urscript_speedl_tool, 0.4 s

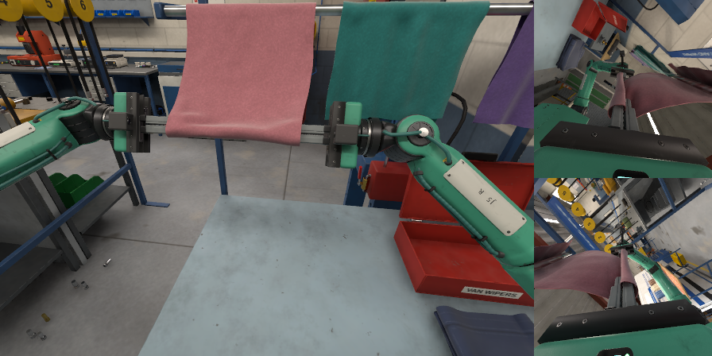R 39 171 424, -99 -1 13, -6 89 -44, 2. L -169 169 456, 99 0 -14, 6 -89 44, 2. Base. Head 8 32. Camera 601, 0 53 85, 100 0 0

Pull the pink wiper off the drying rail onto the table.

speedl(in_tool([0.000, 0.000, -0.001, 0.01, 0.01, -0.98]), a=5) # right
rq_move(255) # right
speedl(in_tool([0.000, -0.001, 0.000, 0.00, 0.00, 1.00]), a=5) # left
rq_move(254) # left
set_base([0.000, 0.000, 0.000])
set_head([0.00, 0.00])
